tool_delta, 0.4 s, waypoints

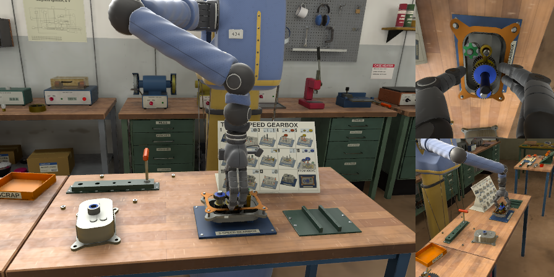R 90 464 865, 0 100 -2, 13 -2 -99, 72, tips 0 -52 176, 15 37 175, -15 49 176. Base. Camera 552, 1 31 95, 100 -2 0

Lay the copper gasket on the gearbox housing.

R500500514500500500486t500510499i500501500m500487498 B500500500
